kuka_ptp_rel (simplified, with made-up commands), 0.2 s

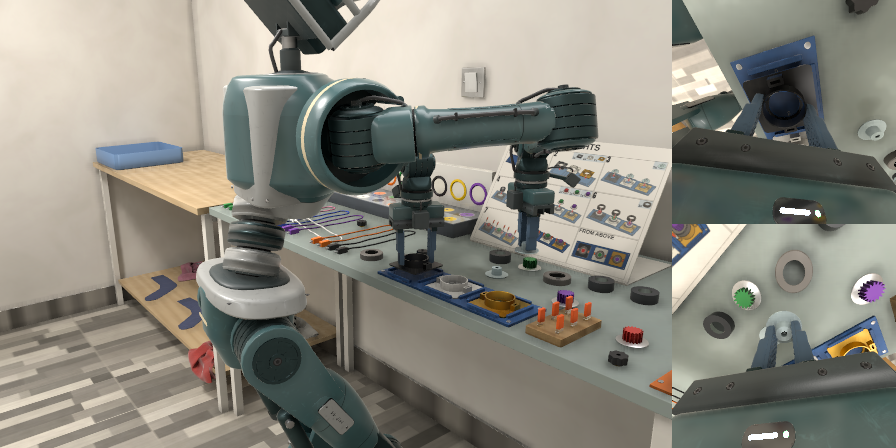R joints 96 32 -107 92 -86 76 -107, 489 -141 83, 0 0 -100, -24 -97 0, 21. L joints 77 14 -97 116 -105 86 -5, 297 -10 43, 0 0 -100, 95 -31 0, 55. Torso joints 369. Base. Camera -372 -1037 456, 41 87 -26, 90 -43 -3

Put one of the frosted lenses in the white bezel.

R: GRIP(14.8)
L: PTP_REL {A1 -0.58, A2 0.34, A3 -0.66, A4 -0.08, A5 -0.88, A6 -0.53, A7 -0.21}
L: GRIP(48.9)
